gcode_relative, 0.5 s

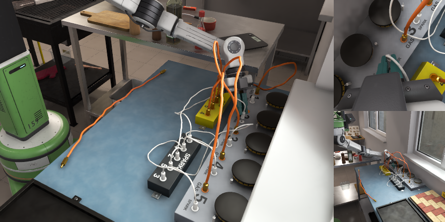R 991 140 75, 42 -44 -79, -72 -69 -1, 11. Base. Camera 1152 -726 721, -37 70 -61, 88 48 1

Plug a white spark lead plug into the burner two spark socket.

G91 G1 X-0.9 Y-0.1 Z-8.7 A-0.3 B-0.1 C0.4 S0.4
